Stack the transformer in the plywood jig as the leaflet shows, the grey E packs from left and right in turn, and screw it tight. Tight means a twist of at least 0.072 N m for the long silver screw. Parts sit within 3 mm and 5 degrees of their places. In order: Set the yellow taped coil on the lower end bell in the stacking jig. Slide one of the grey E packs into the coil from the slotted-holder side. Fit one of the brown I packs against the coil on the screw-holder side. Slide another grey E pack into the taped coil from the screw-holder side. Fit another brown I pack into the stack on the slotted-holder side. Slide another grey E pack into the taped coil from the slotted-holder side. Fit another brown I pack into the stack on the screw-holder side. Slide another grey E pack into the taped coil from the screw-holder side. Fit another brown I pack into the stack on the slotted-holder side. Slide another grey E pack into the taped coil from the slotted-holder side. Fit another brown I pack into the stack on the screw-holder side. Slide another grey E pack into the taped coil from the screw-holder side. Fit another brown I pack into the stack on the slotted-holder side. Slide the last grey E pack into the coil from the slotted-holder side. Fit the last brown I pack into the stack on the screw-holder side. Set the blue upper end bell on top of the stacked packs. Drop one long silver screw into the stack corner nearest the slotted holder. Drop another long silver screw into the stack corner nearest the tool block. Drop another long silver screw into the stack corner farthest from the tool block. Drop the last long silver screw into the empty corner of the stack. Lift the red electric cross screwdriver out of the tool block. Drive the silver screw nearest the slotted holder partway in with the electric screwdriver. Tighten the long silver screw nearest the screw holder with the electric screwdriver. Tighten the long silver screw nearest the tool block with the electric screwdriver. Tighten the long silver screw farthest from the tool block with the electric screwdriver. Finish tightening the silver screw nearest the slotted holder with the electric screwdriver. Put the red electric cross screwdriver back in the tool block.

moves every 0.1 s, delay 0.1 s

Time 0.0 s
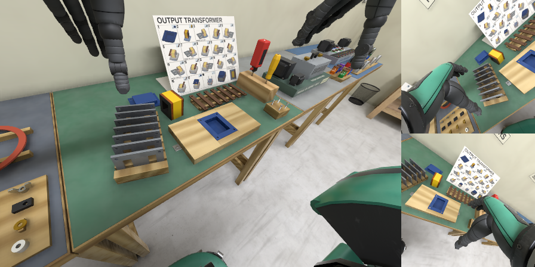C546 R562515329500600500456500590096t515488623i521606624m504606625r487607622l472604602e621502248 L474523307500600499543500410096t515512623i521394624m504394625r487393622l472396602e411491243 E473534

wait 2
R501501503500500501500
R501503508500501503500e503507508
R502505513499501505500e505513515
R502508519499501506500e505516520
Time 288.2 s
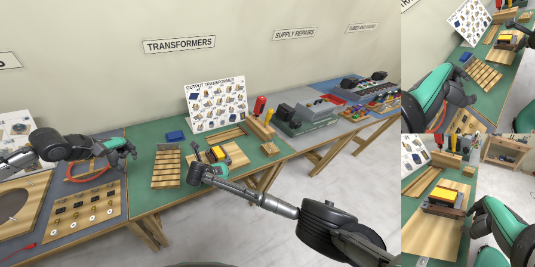C542 R517644346490591540597500525015t515526625i515568625m507543574r490540566l479539559e568590277 L441603329518598496474501403026t515482625i515425626m506457574r490460566l478461560e377556238 E500542

R498500505
R498500505
R498499505i501499501
R498499505
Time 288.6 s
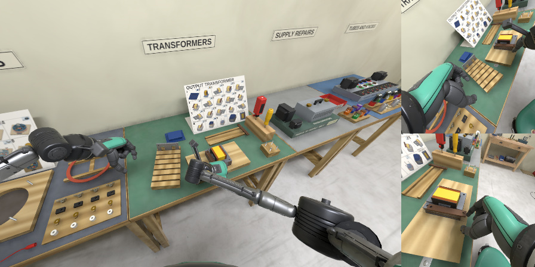C542 R516644348490591540597500525015t515526625i515568625m507543574r490540566l479539559e567590278 L441603329518598496474501403026t515482625i515425626m506457574r490460566l478461560e377556238 E500542

R499500504
R499500502
hold
Ri499500499
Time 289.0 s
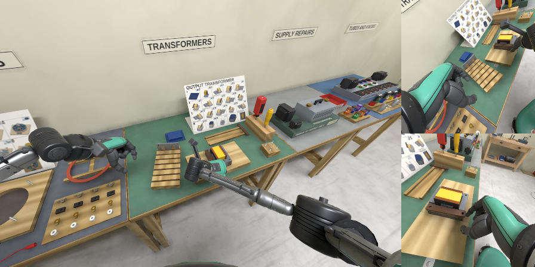C542 R515644350490591541597500525015t515526625i516568626m507543574r490540566l479539559e566590279 L441603329518598496474501403026t515482625i515425626m506457574r490460566l478461560e377556238 E500542

hold
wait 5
R500500501
hold
R499499502
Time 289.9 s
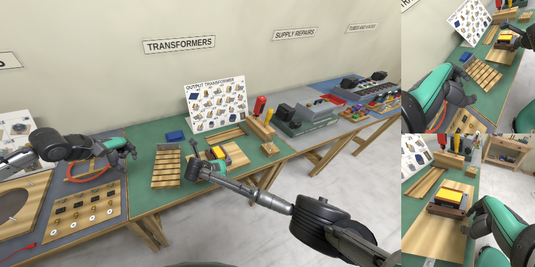C542 R515644350490591541597500525015t515526625i515567625m507543574r490540566l479539559e566590279 L441603329518598496474501403026t515482625i515425626m506457574r490460566l478461560e377556238 E500542

R499499502
hold
R500500501
hold
hold
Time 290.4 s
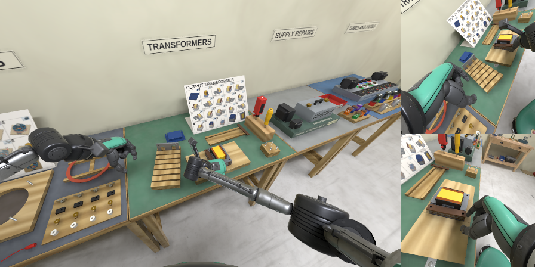C542 R515644351490591541597500525015t515526625i515567625m507543574r490540566l479539559e565589279 L441603329518598496474501403026t515482625i515425626m506457574r490460566l478461560e377556238 E500542

hold
hold
hold
hold
hold
R500500500
R499500501
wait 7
R501499498t499495500i500506500
R502498497t499493500i500508500
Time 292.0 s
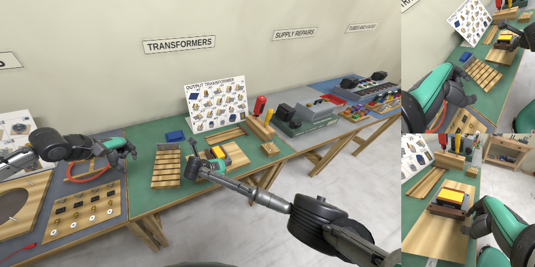C542 R515644351490591541597500525015t515525625i515568625m507543574r490540566l479539559e565589279 L441603329518598496474501403026t515482625i515425626m506457574r490460566l478461560e377556238 E500542

R502494495t500494500
R502490493i500503500
R503485493
R504483494
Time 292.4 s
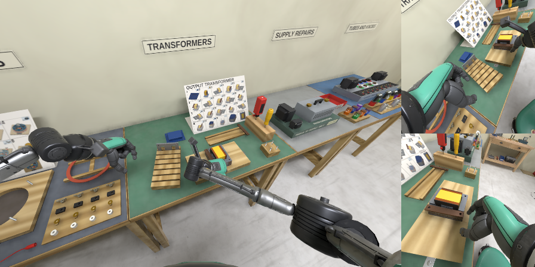C542 R516641348490591541597500525025t515519625i515575625m507543574r490540566l479539559e568589278 L441603329518598496474501403026t515482625i515425626m506457574r490460566l478461560e377556238 E500542

R502485495e508496502
R501490497
R501495499500500500500
hold
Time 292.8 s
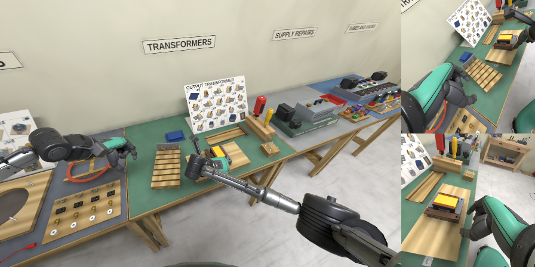C542 R517636347490591541597500525025t515519625i515575625m507543574r490540566l479539559e570588279 L441603329518598496474501403026t515482625i515425626m506457574r490460566l478461560e377556238 E500542

hold
B501500501
B505499509
B513497523
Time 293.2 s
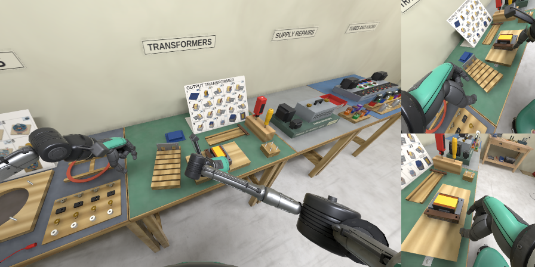C542 R517635347489591541597500525025t515519625i515575625m507543574r490540566l479539559e570589280 L441603329518598496474501403026t515482625i515425626m506457574r490460566l478461560e377556238 E500542

B522496540
B529495554
B535494563
B538493567
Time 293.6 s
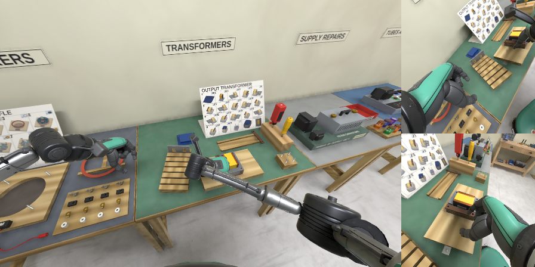C542 R517635347489591541597500525025t515519625i515575625m507543574r490540566l479539559e570589279 L441603329518598496474501403026t515482625i515425626m506457574r490460566l478461560e376556238 E500542

B537493568
B533494563
B528495553
B522496540
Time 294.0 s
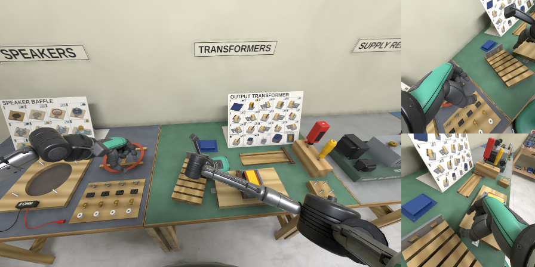C543 R517636347489591540597500525025t515519625i515575625m507543574r490540566l479539559e570588278 L441603329518598496474501403026t515482625i515425626m506457574r490460566l478461560e376556237 E500542

B513498524
hold
hold
hold
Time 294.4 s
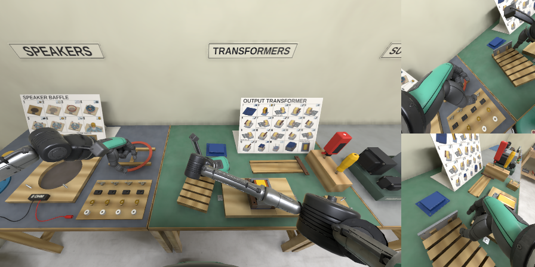C543 R517636347490591540597500525025t515519625i515575625m507543574r490540566l479539559e570588279 L441603329518598496474501403026t515482625i515425626m506457574r490460566l478461560e377556237 E500542

hold
hold
hold
hold
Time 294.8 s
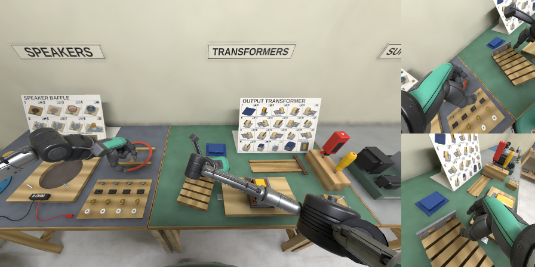C542 R517636347489591541597500525025t515519625i515575625m507543574r490540566l479539559e570588279 L441603329518598496474501403026t515482625i515425626m506457574r490460566l478461560e377556237 E500542

hold
hold
R498498500500499499500
R495497502500497497500
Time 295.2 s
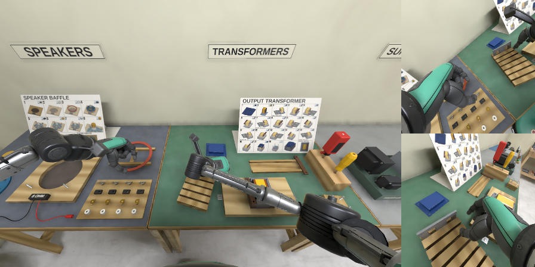C542 R516635347490591541597499526025t515519625i515575625m507543574r490540566l479539559e570588280 L441603329518598496474501403026t515482625i515425626m506457574r490460566l478461560e377556238 E500542

R491495505499494493500
R488492506499492490500
R485490506499489488500
R485490506499487487500
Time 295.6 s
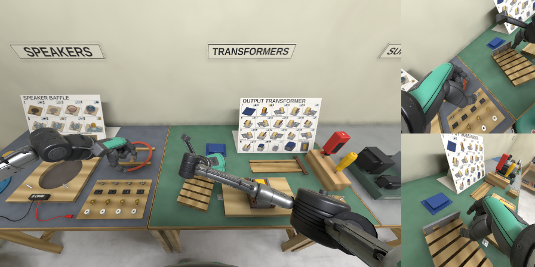C542 R512632349497592539592487537025t515519625i515575625m507543574r490540566l479539559e565586283 L441603329518598496474501403026t515482625i515425626m506457574r490460566l478461560e377556238 E500542

R486492506498486487500
R488493505498486487500
R490494504499486488500
R492495502499486488500
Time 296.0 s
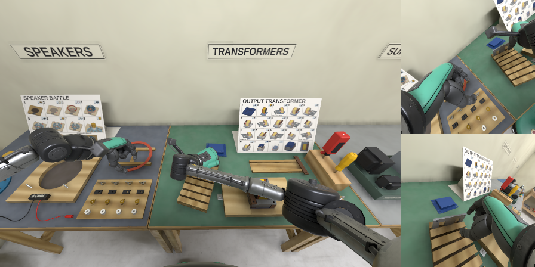C542 R507629351508592537578471556025t515519625i515575625m507543574r490540566l479539559e561582287 L441603329518598496474501403026t515482625i515425626m506457574r490460566l478461560e377556238 E500542

R493496501498485488500e502491508
R493497501498485489500e503490508
R495498501498485489500
R496498501498485488500
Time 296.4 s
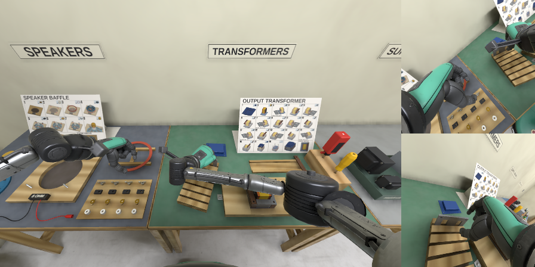C542 R504628352515591538557461572025t515519625i515575625m507543574r490540566l479539559e562579290 L441603329518598496474501403026t515482625i515425626m506457574r490460566l478461560e377556238 E500542

R497499501498485488500
R497500500498485489500
R497500499499484489500
R498500500499485489500
